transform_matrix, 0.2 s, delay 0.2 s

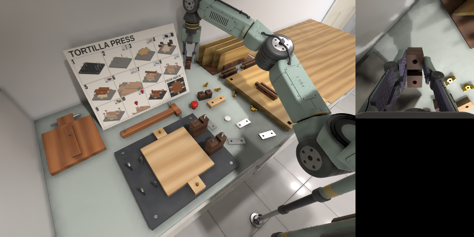R 889 -7 969, 0 0 -100, -66 -75 0, 25. Base. Camera 283 487 1444, 51 -37 -78, -56 -83 3
matrix: 0.749 -0.663 -0.001 0.889 -0.663 -0.749 0.003 -0.007 -0.002 -0.002 -1.000 0.969; gripper: 0.025
base: 0.000 0.000 0.000

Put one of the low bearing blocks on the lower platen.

matrix: 0.749 -0.663 -0.002 0.859 -0.663 -0.749 0.001 -0.008 -0.002 0.000 -1.000 1.069; gripper: 0.000
